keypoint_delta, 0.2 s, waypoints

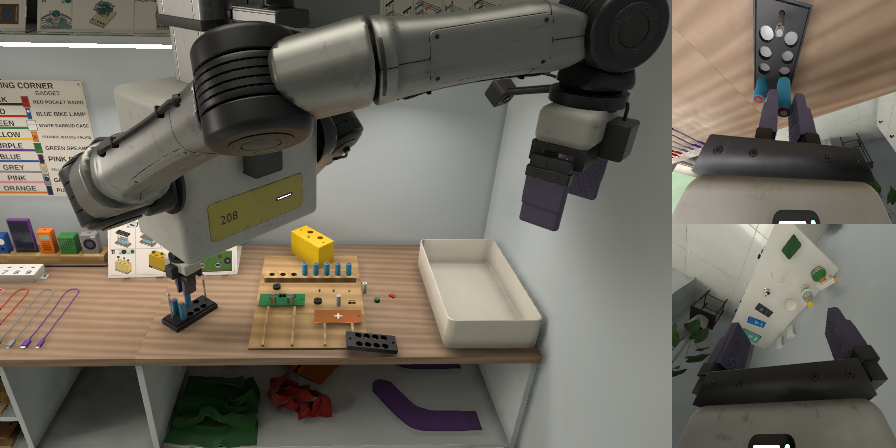R 246 220 482, 0 100 0, 69 0 72, 94. L -410 830 1161, 0 100 0, 79 0 -61, 16. Base. Camera 944, 1 47 88, 100 -2 0

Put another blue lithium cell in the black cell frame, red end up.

R500500500 L501520500486499509512499490 B500500500
